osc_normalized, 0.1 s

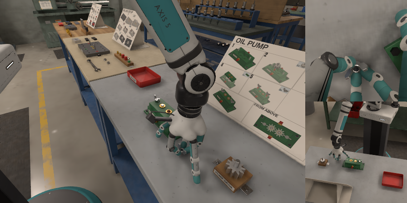R 613 -123 21, -1 0 -100, 97 23 -1, 11, tips 0 -15 146, 89 -29 145, 8 11 146, -7 10 147, -95 -31 143. Base. Camera 422 -411 432, 26 78 -57, 95 -31 0

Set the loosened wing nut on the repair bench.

[-0.001, 0.001, -0.009, 0.000, 0.000, 0.000, 0.88, 0.000, -0.025, 0.006, 0.000, 0.000, 0.000, 0.012, 0.013, 0.006, -0.007, 0.019, 0.007, 0.011, -0.001, 0.006, 0.000, 0.000, 0.000]
